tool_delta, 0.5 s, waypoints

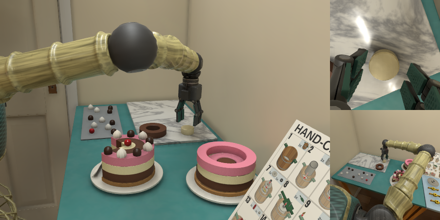R 104 419 1141, -1 100 1, 86 1 -51, 64. Camera 481, 1 32 95, 100 -2 0

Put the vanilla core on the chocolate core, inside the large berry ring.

R499499535500500500500
